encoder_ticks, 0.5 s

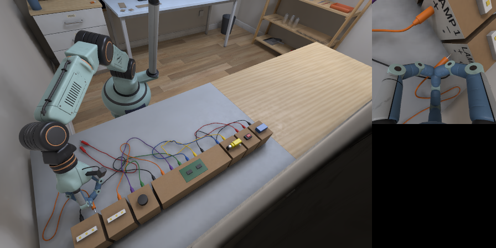R joints 36 30 63 26 57 19, 614 -335 46, 43 0 -90, 40 -90 19, 2, tips 0 -8 133, 9 4 129, -5 7 134. Torso joints 25. Base. Camera 885 -189 636, -50 38 -78, 54 84 6
2461,2385,2765,2349,2695,2267,2,0,-8,133,9,4,129,-5,7,134,25,0,0,2048

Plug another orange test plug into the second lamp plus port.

2444,2411,2709,2301,2734,2368,0,0,-2,129,8,4,129,2,-1,127,25,0,0,2048
